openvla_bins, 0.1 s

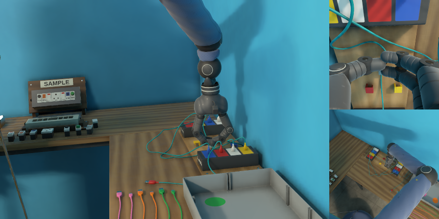R 163 116 1515, 7 96 29, -100 7 -1, 0, tips 0 -8 159, 15 3 160, -15 5 161. Base. Camera 537, -6 -97 -24

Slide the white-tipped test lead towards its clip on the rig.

130 129 127 125 125 127 0 128 128 128 128 128 128 128 128 128 128 128 128
